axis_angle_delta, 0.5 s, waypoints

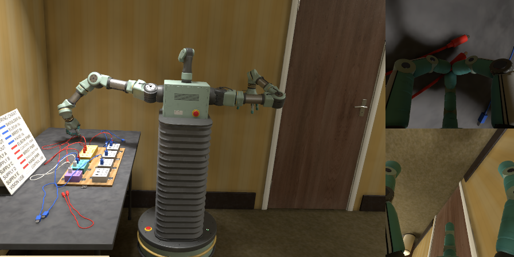R 232 -473 274, 0 0 -100, 100 0 0, 142, tips 0 -82 147, 71 41 147, -71 41 147. L 237 724 31, 49 -16 -86, 82 -26 52, 5, tips 0 13 131, 9 -2 134, -9 -4 133. Base. Camera -1876 145 719, 96 -10 -27, -9 -99 7

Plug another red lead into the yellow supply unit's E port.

right position: 0.0 0.0 0.0
left position: 0.0 0.0 2.3; gripper: 0.0; thumb: 0.0 0.0 0.0; index: -0.7 0.1 -0.5; middle: 0.6 0.3 -0.3
base: 0.0 0.0 0.0
